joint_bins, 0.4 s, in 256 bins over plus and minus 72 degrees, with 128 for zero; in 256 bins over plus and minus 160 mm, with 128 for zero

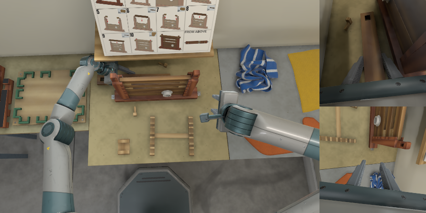R joints 134 53 -122 129 -90 71 -12, 551 -275 311, 41 -1 -91, 91 -8 41, 44. L joints 68 19 -70 44 -74 72 -78, 777 81 19, -2 -64 -77, -100 3 0, 55. Torso joints 680. Base. Camera 363 -51 1110, 23 -1 -97, -4 -100 0

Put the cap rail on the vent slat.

128 128 128 128 128 128 128 88 129 130 128 131 128 128 131 91 128 128 128 128
